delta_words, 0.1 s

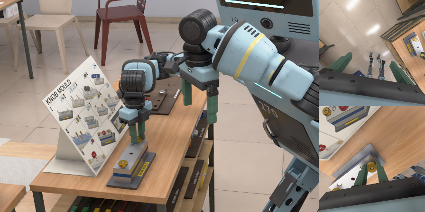R -117 841 1575, 0 100 0, 66 0 75, 26. L 68 555 1174, -1 100 0, -43 0 90, 110. Base. Camera 920, -2 42 91, 100 5 0

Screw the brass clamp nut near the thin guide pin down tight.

R right 1 cw 27 close 26 L right 0 B500500500
